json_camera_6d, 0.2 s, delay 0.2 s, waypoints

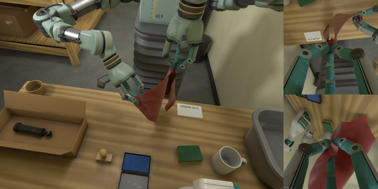R -17 19 613, 51 80 31, 52 -57 63, 4, tips 0 -7 146, 9 6 148, -10 6 148. L 106 -96 506, -6 65 76, -96 18 -23, 5, tips 0 9 147, 8 -7 147, -9 -7 147. Camera 676, 6 -65 -75
{"right": {"position": [-0.017, 0.019, 0.613], "rotation": [-0.683, 0.161, 0.712, 0.522, -0.574, 0.631], "gripper": 0.004, "thumb": [0.000, -0.007, 0.146], "index": [0.009, 0.006, 0.148], "middle": [-0.010, 0.006, 0.148]}, "left": {"position": [0.106, -0.096, 0.506], "rotation": [0.282, 0.737, -0.615, -0.958, 0.176, -0.228], "gripper": 0.005, "thumb": [0.000, 0.009, 0.147], "index": [0.008, -0.007, 0.147], "middle": [-0.009, -0.007, 0.147]}}

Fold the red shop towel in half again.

{"right": {"position": [-0.062, 0.006, 0.575], "rotation": [-0.845, 0.016, 0.535, 0.412, -0.618, 0.669], "gripper": 0.000, "thumb": [0.000, -0.006, 0.145], "index": [0.007, 0.004, 0.147], "middle": [-0.007, 0.004, 0.146]}, "left": {"position": [0.104, -0.065, 0.497], "rotation": [0.201, 0.744, -0.637, -0.978, 0.112, -0.178], "gripper": 0.000, "thumb": [0.000, 0.005, 0.144], "index": [0.009, -0.005, 0.147], "middle": [-0.009, -0.005, 0.147]}}
